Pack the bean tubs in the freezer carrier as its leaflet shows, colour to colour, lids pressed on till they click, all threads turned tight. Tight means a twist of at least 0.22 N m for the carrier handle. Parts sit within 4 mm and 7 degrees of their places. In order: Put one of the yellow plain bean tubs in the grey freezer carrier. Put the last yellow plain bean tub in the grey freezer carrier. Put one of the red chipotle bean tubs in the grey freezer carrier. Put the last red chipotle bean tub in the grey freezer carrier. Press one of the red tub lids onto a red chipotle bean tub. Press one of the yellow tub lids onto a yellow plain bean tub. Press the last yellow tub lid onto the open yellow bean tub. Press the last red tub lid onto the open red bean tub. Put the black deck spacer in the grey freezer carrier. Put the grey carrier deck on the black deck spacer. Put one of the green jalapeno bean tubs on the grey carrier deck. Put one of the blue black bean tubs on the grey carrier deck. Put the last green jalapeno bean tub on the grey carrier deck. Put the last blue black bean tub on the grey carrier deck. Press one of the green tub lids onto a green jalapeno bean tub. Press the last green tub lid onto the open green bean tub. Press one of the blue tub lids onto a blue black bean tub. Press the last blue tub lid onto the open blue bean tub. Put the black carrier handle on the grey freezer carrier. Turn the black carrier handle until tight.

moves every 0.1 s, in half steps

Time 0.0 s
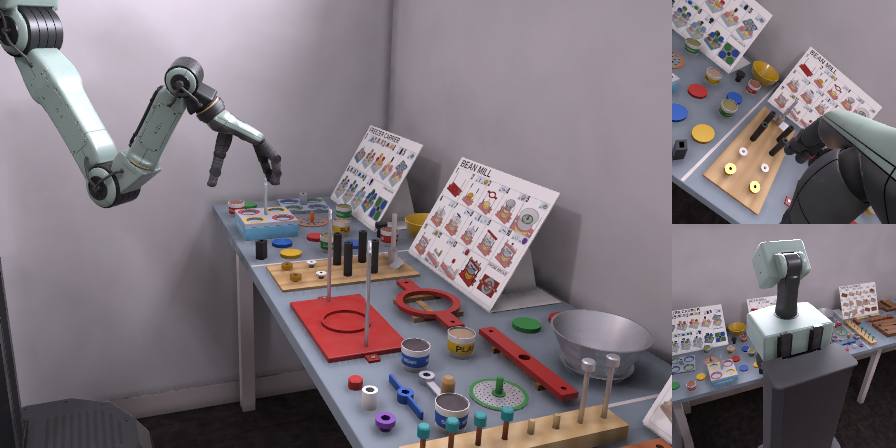C517 R447584609500600500593500536115t519487648i527625649m505626650r484626645e370591618

hold
hold
Ri501500500m501500500r500488501
Ri502500500m502500500r500451492
Ri503500500m502500500r502430465
Rm502500500r503441438
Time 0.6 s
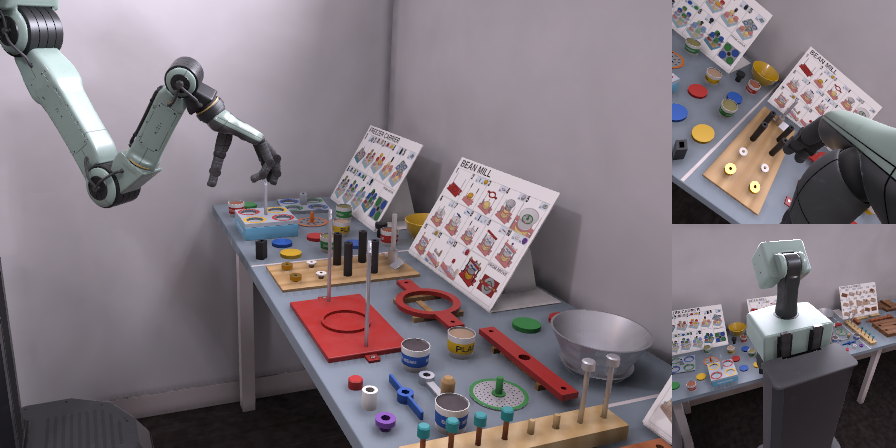C517 R447584609500600500593500536115t519487648i530625649m507626650r484562623e370591618

Rr503473446
Rr501495471
Rr500500491
hold
R500496500r500500499
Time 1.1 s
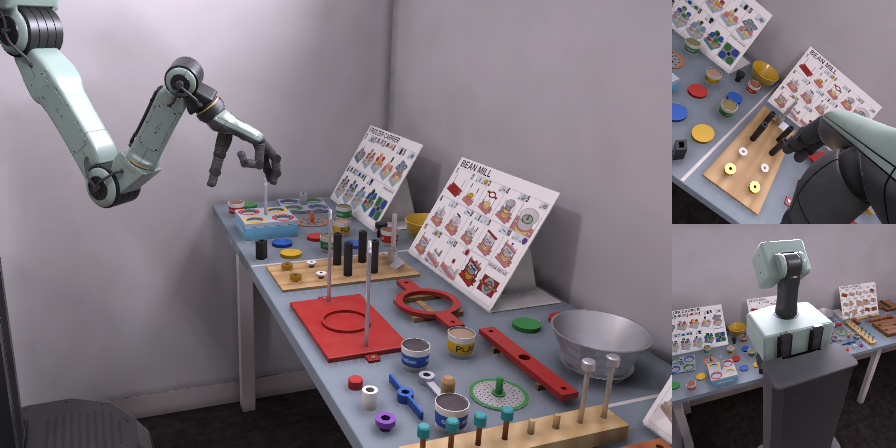C517 R447584609500600500593500536115t519487647i530625649m508626650r487548580e370591618

R500484500e500486500
R500470500e498470501
R500458500e500458500
R498450501e504454499
R500450500e504454499
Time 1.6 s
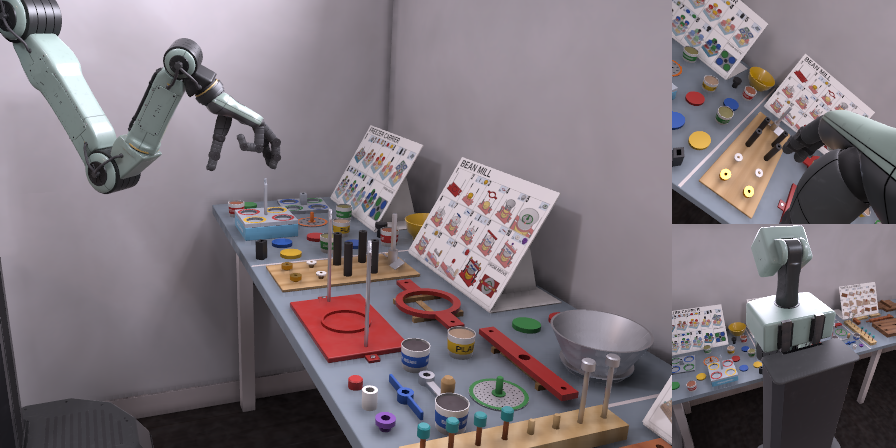C517 R447573609500600500593500536115t519487647i530625649m508626650r487548580e371582618

R500454500e502456499
R500460500e500458500
R500458500e500460500
R500460500e500460500
R500460500e500460500
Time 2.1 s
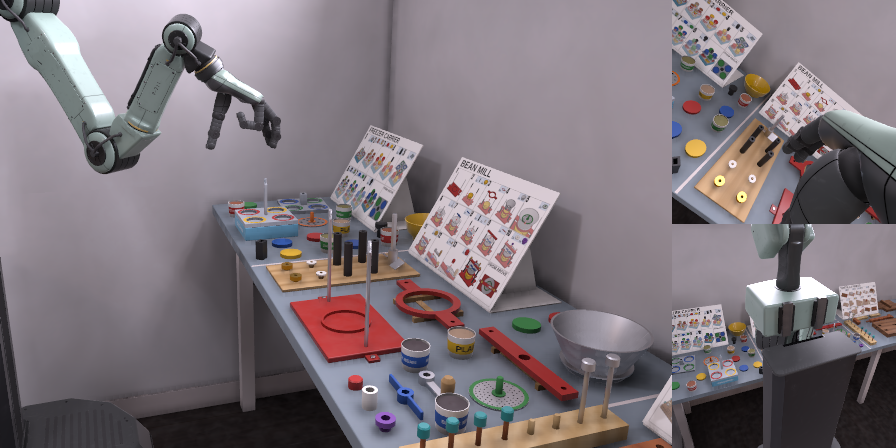C517 R447561609500600500593500536115t519487647i530625649m508626650r487548580e371570618

R498460501e498460501
R498460501e498460501
R500466500e496462501
R500478500e493470505
R500490500
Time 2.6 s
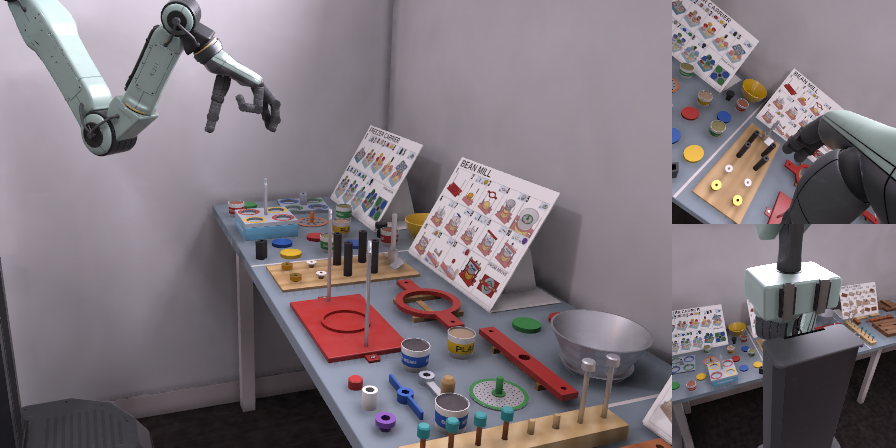C517 R447553609500600500593500536115t519487647i530625649m508626650r487548580e370560618

hold
hold
hold
hold
hold
B500500495
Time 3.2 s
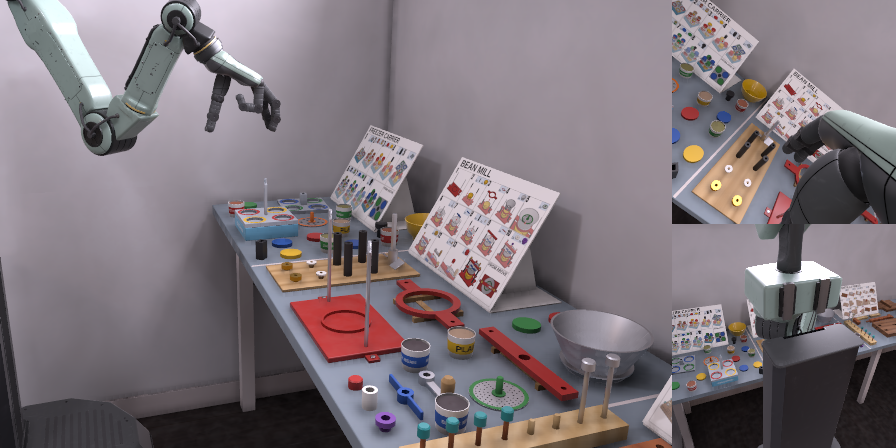C517 R447553609500600500593500536115t519487647i530625649m508626650r487548580e370560618

B500500486
R500500500 B500500477
R499500498 B500500469
B500500461
B500500453
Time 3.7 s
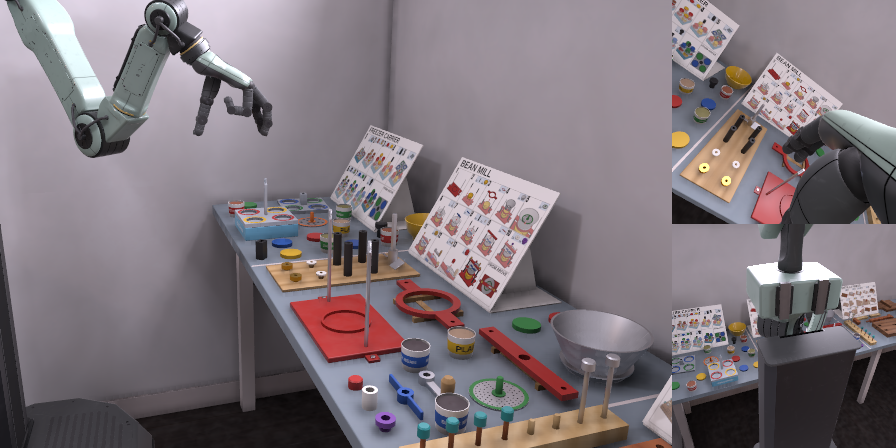C517 R443553592500600500597500526115t519487647i530625649m508626650r487548580e368560612

R499500498 B500500448
B500500443
B500500439
B500500436
B500500435
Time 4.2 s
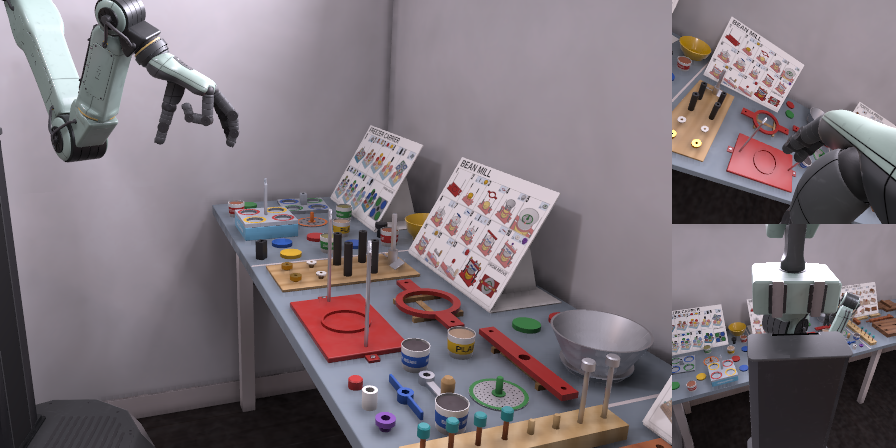C517 R429553561500600500600500503115t519487647i530625649m508626650r487548580e361560597

B500500436
B500500437
R500498500 B500500439
B500500442
B500500447
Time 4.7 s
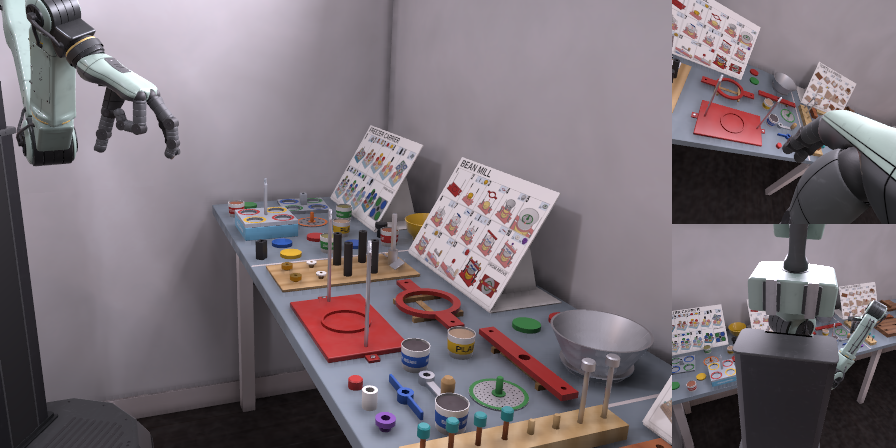C517 R408553533500600500598500480115t519487647i530625649m508626650r487548580e350560584

B500500453
R501500502 B500500460
B500500468
B500500476
B500500484
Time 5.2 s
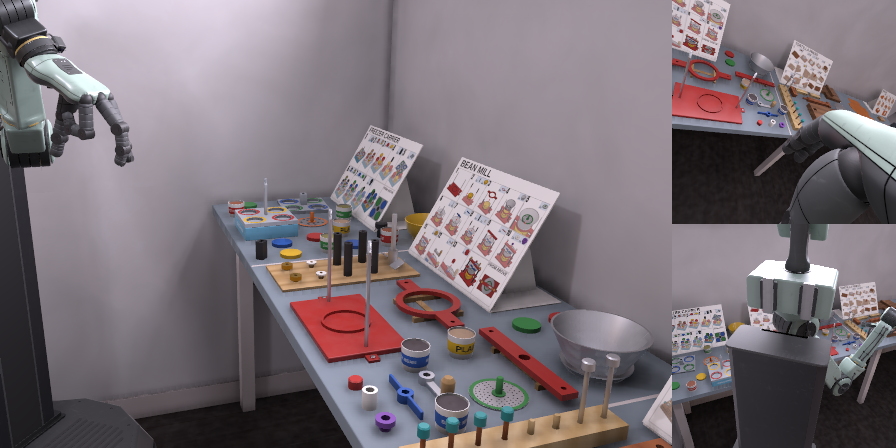C517 R394553520500600500594500467115t519487647i530625649m508626650r487548580e342560578

R503500503
B503500499
B508500501
B514500501
B520500501
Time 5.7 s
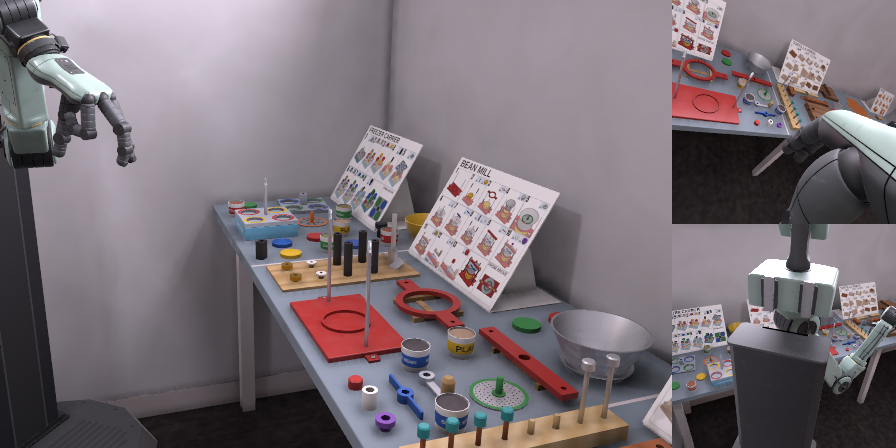C517 R398553519500600500594500467115t519487647i530625649m508626650r487548580e345560576

B527500500
B532500500
B537500500
B542500500
B547500500
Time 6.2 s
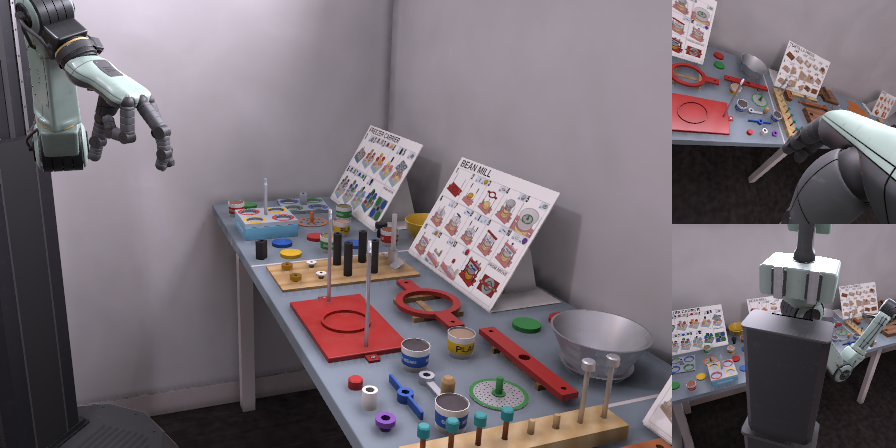C517 R417553512500600500594500467115t519487647i530625649m508626650r487548580e362560570

B551500500
B554500501
B558500501
B560500500
B562500500
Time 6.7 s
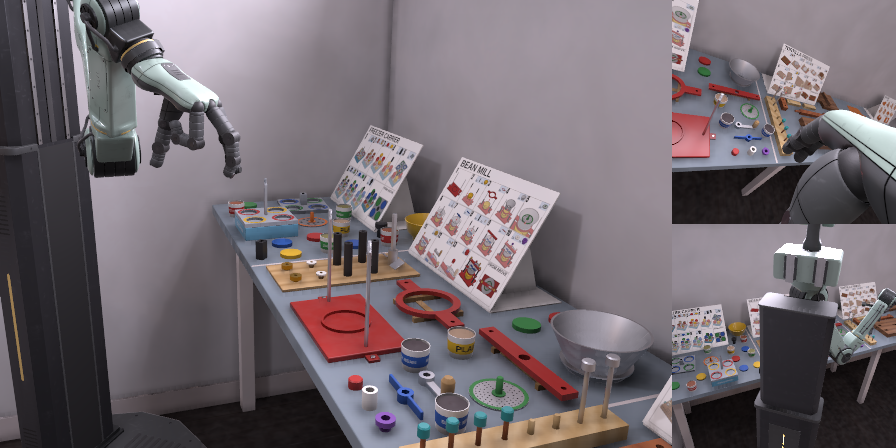C517 R447553501500600500594500467115t519487647i530625649m508626650r487548580e391560560

B563500500
B564500500
B564500500
B564500501
B563500501
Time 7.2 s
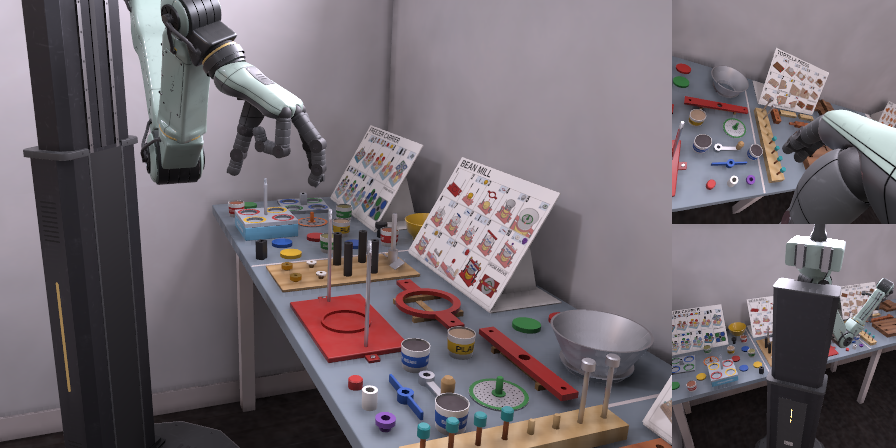C517 R480553490500600500594500467115t519487647i530625649m508626650r487548580e424560548

B562500500
B559500500
B556500500
B553500500
B549500500
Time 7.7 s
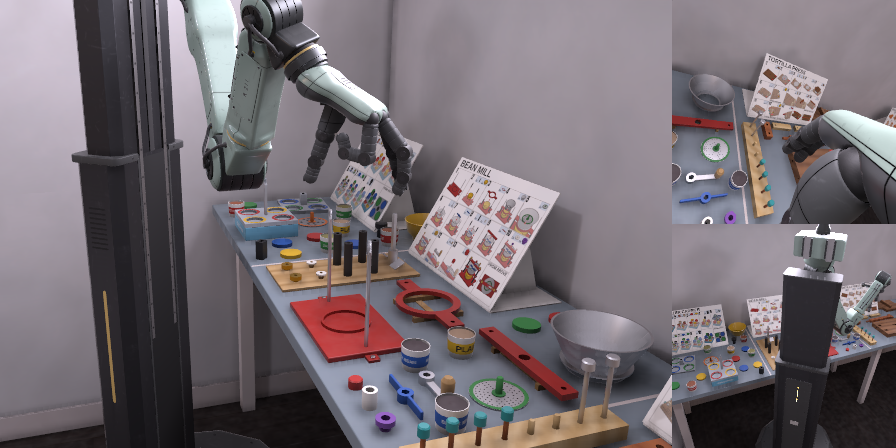C517 R510553479500600500594500467115t519487647i530625649m508626650r487548580e455560538

B545500500
B540500500
B535500500
B529500500
R496498501 B524500500
